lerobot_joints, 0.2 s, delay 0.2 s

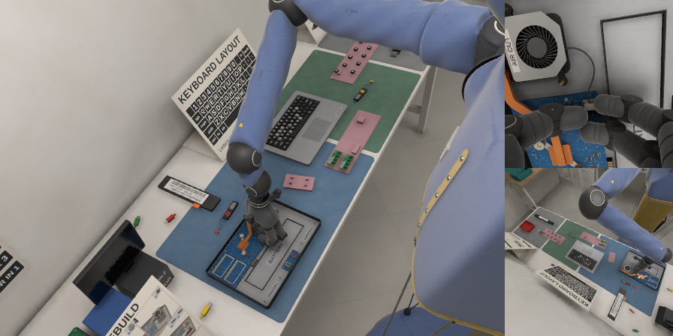R joints 85 25 -119 112 -59 -17 17, 597 -53 20, 3 5 -100, -91 41 0, 0, tips 0 -13 159, 15 14 160, -15 1 156. Torso joints 818. Base. Camera 207 581 1239, 33 -55 -77, -92 -35 -14
{"j1.pos": 85.1, "j2.pos": 25.4, "j3.pos": -119.3, "j4.pos": 112.1, "j5.pos": -59.2, "j6.pos": -16.9, "j7.pos": 17.2, "grip.pos": 0, "thumb_x.pos": 0.0, "thumb_y.pos": -12.7, "thumb_z.pos": 158.7, "index_x.pos": 15.2, "index_y.pos": 14.1, "index_z.pos": 160.2, "middle_x.pos": -15.2, "middle_y.pos": 1.3, "middle_z.pos": 156.0, "t1.pos": 818.4, "forward.pos": 0.0, "left.pos": 0.0, "turn_left.pos": 0.0}

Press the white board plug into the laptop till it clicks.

{"j1.pos": 85.3, "j2.pos": 25.5, "j3.pos": -119.2, "j4.pos": 112.7, "j5.pos": -59.3, "j6.pos": -17.1, "j7.pos": 17.6, "grip.pos": 0, "thumb_x.pos": 0.0, "thumb_y.pos": -9.8, "thumb_z.pos": 157.9, "index_x.pos": 15.2, "index_y.pos": 9.4, "index_z.pos": 159.9, "middle_x.pos": -15.2, "middle_y.pos": 0.7, "middle_z.pos": 155.7, "t1.pos": 818.8, "forward.pos": 0.1, "left.pos": 0.0, "turn_left.pos": 0.0}
